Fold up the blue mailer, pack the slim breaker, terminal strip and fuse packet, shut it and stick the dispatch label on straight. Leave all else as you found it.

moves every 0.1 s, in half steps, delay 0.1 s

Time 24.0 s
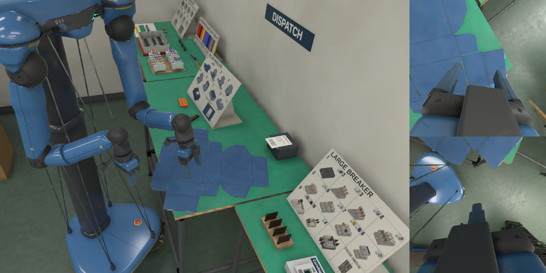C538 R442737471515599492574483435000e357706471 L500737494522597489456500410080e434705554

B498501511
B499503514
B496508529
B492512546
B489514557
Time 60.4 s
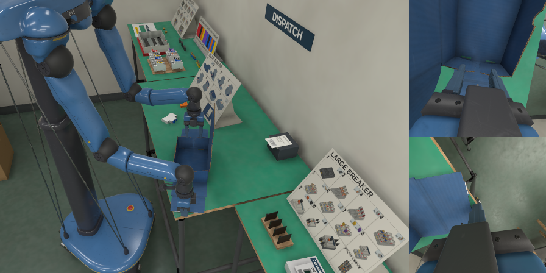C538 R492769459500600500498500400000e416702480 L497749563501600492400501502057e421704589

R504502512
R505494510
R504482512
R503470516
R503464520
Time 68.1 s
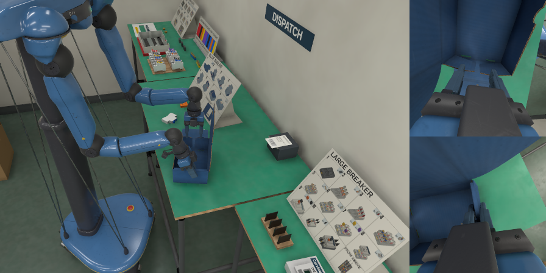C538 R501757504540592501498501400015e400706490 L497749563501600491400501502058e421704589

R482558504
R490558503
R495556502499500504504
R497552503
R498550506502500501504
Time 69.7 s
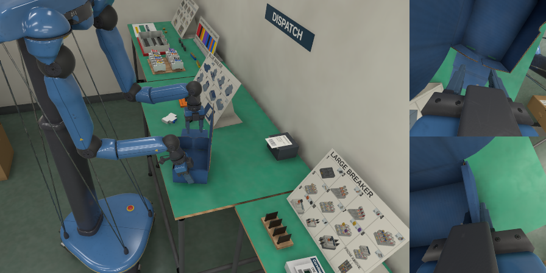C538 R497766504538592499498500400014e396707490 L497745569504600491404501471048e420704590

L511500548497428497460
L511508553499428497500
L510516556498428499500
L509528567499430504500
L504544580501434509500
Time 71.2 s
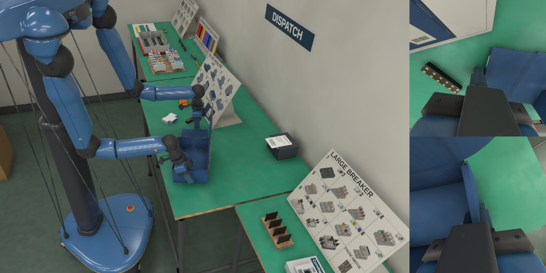C538 R497765504539592500498500400014e396707489 L499769608500600500498500400000e421704598

hold
L500506487
L497506478
L497506478
L499504485
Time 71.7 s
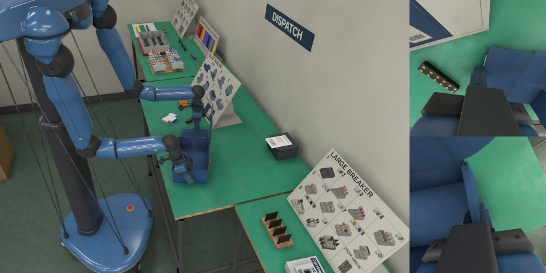C538 R497766504539592499498500400014e396707489 L499769606500600500498500400000e420704598

L500494489
L498482487
L500470483
L499464478
L498460474
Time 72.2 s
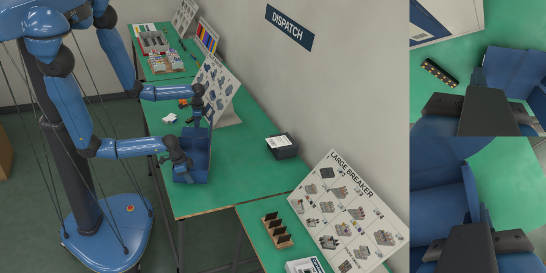C538 R497766504539592499498500400014e396707489 L499764605500600501498501400000e420704597

L498458470
L498462463
L497470465
L498502499492500499500
L499536538485500499500
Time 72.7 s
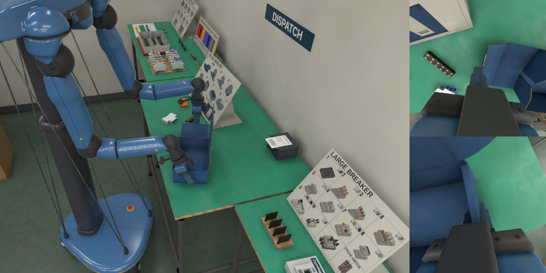C538 R497766504538592499498500400014e397707489 L499754599500600500498500400000e420704596

L500564542485500501500
L501574528483502500500
L501548503477502500500
L500510481470500500500
L501478473477500500500
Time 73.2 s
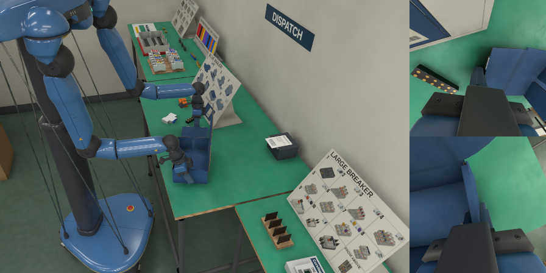C538 R497766504539592499498500400014e396707489 L499769605499598482498482402000e421704600

L499458472487500500500
L499456468500500500500
L497462459513500500500
L498470446518500498500
L499476436517500493500
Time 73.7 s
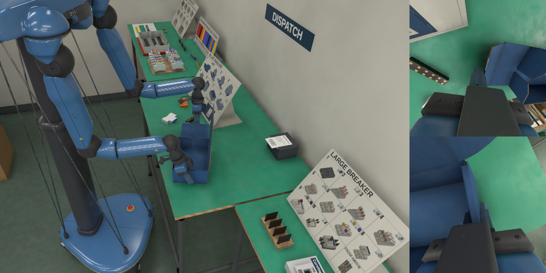C538 R497766504538592499498500400014e397707489 L499759599500598478498478402000e421704599

L502486439514500490500
L510500448510500491500
L519520469
L528536487
L522554497495500496500
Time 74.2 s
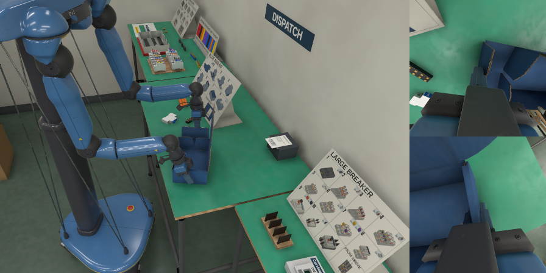C538 R497766503539592499497500400014e397707489 L501757585506599489497490401000e418705594

L512548502493500495500
L502516501496500494500
L499484491502500494500
L500464483508500494500
L500456475511500493500
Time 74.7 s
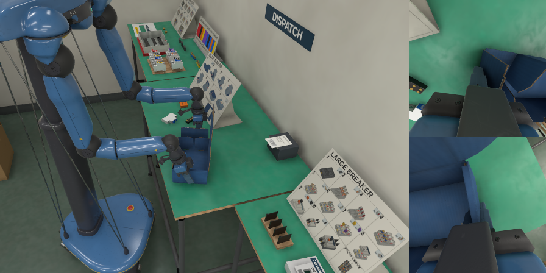C538 R497766503539592499497500400014e396707489 L504762585510599489497489401000e418705595

L499456466513498492500
L499456461515498493500
L498460453509498493500
L498466446501498490500
L498476444
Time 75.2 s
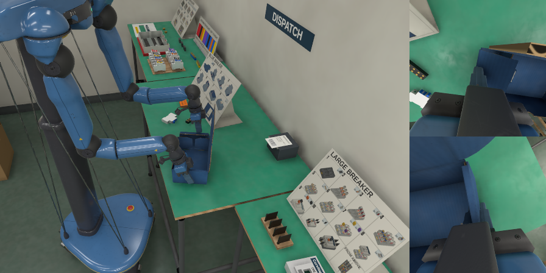C538 R497766503539592499497500400014e396707489 L503751576516599500498500400000e416705591

L499486449499500496500
L500492464
L501498479
hold
hold
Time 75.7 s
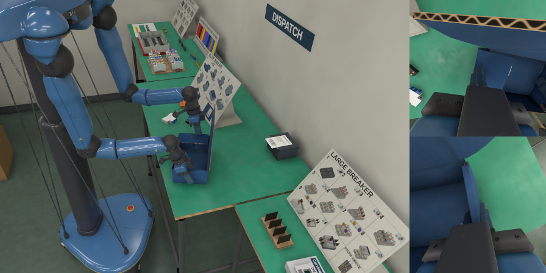C538 R497766503539592499497500400014e396707489 L503746566520598500498500400000e417705589

hold
L502502501498500499540
L502502501498500499540
L501504498500500500540
L501504498500500500540
L502504501500500500540
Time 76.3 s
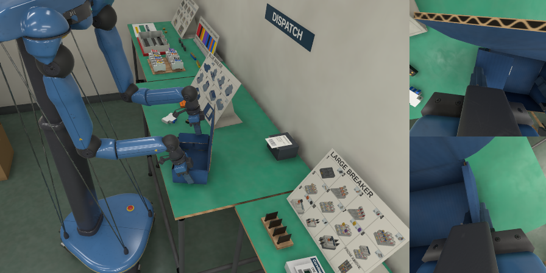C538 R497766503539592499497500400014e396707489 L503746565520598499498500400000e417705589

L502504501500500500540
L502506501500500500539
L502506501
hold
hold
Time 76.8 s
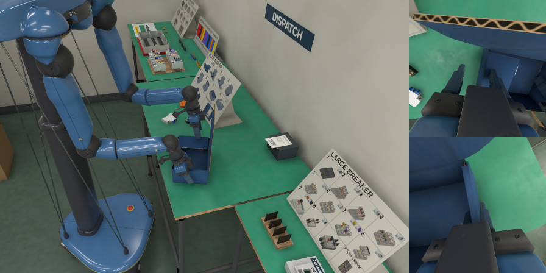C538 R497766503539592499497500400014e396707489 L503746565520598499498499400061e417705589

L500502487501500496500
L499500460501500490500
L499506455502500488500
L500520475501500490500
L499532496499500491500
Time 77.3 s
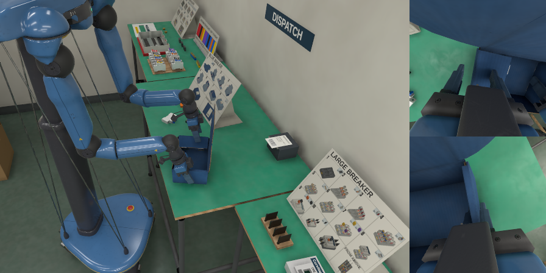C538 R497766503539592499497500400014e396707489 L503747559526597500498500400061e415705588

L499534508499500491500
L500534517499500491500
L503530522501500492500
L502522518500500494500
L502512511501500496500
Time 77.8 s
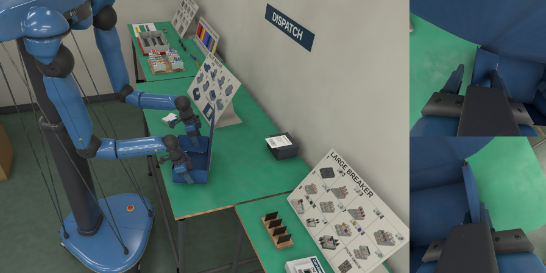C538 R497766504539592499498500400014e396707489 L503755561534594499498499400062e409706590

L501504504
hold
hold
L502500501500500500460
L502500501500500500460
L502500501500500500460
